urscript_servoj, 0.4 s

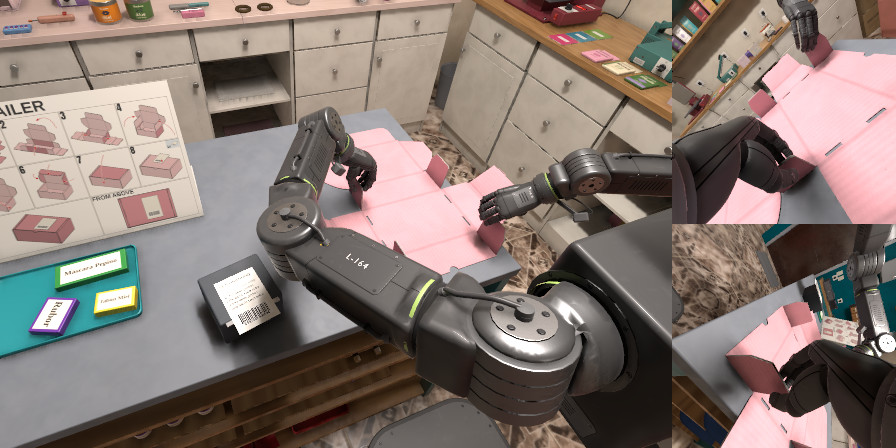R joints 50 67 -70 134 63 -44 -32, 402 -132 64, 43 0 -90, -1 100 0, 12, tips 13 26 104, 17 52 105, 3 51 106, -10 52 102, -24 53 92. L joints 72 30 -74 65 106 -70 -62, 589 111 68, 0 0 -100, -2 100 0, 13, tips 12 -26 104, 18 -52 105, 3 -52 105, -11 -52 102, -23 -52 92. Torso joints 737. Base. Camera 3 441 685, 60 -28 -75, -37 -93 5
servoj([0.8767, 1.1663, -1.2243, 2.3437, 1.0958, -0.7730, -0.5586]) # right
rq_move(216) # right
set_thumb([0.013, 0.026, 0.104]) # right
set_index([0.017, 0.052, 0.105]) # right
set_middle([0.003, 0.051, 0.106]) # right
set_ring([-0.010, 0.052, 0.102]) # right
set_little([-0.024, 0.053, 0.092]) # right
servoj([1.2545, 0.5323, -1.2907, 1.1383, 1.8421, -1.2232, -1.0908]) # left
rq_move(215) # left
set_thumb([0.012, -0.026, 0.104]) # left
set_index([0.018, -0.052, 0.105]) # left
set_middle([0.003, -0.052, 0.105]) # left
set_ring([-0.011, -0.052, 0.102]) # left
set_little([-0.023, -0.052, 0.092]) # left
set_torso([0.737])
set_base([0.000, 0.000, 0.0000])

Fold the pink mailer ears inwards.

servoj([0.8797, 1.1600, -1.2229, 2.3436, 1.0942, -0.7794, -0.5539]) # right
rq_move(255) # right
set_thumb([0.013, 0.032, 0.104]) # right
set_index([0.018, 0.044, 0.105]) # right
set_middle([0.003, 0.043, 0.105]) # right
set_ring([-0.010, 0.044, 0.102]) # right
set_little([-0.023, 0.044, 0.092]) # right
rq_move(255) # left
set_thumb([0.012, -0.032, 0.104]) # left
set_index([0.018, -0.045, 0.105]) # left
set_middle([0.003, -0.043, 0.105]) # left
set_ring([-0.011, -0.043, 0.102]) # left
set_little([-0.023, -0.045, 0.092]) # left
set_base([0.000, 0.000, 0.0002])
